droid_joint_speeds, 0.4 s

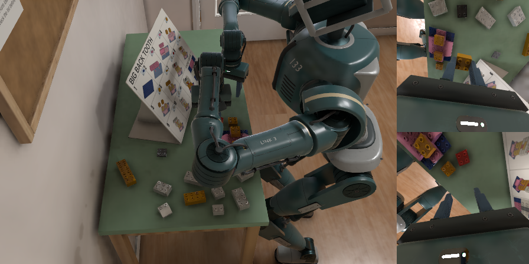R joints 86 37 -85 133 -90 94 23, 297 -98 828, -1 0 -100, 95 -30 -1, 51. L joints 99 36 -86 123 100 -94 7, 345 99 890, 2 0 -100, 99 17 2, 30. Torso joints 257. Base. Camera 268 843 1694, 10 -65 -76, -99 -12 -3

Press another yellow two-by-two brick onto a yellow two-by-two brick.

[0.00, 0.00, 0.00, 0.00, 0.00, 0.00, 0.00, 0.53, -0.24, -0.11, -0.21, 0.59, -0.39, 0.21, 0.63, 0.82, 0.000, 0.000, 0.000, 0.000]
